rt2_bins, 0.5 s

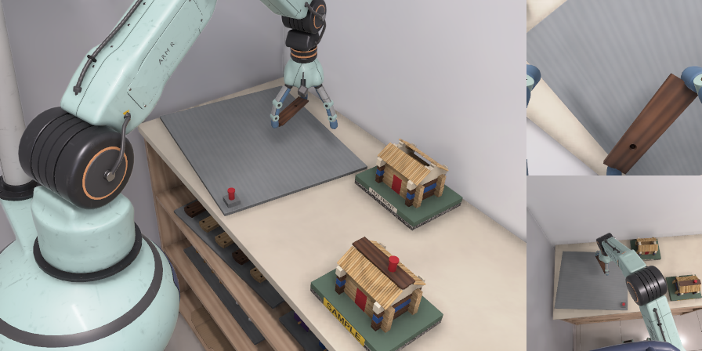R 562 205 117, 5 -1 -100, -37 93 -3, 142, tips 0 -82 147, 67 37 146, -68 39 146. Base. Camera -150 -672 828, 44 65 -63, 83 -56 0

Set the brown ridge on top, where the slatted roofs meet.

0 137 94 137 130 131 57 28 128 128 128 128 128 128 128 128 128 128 128 128
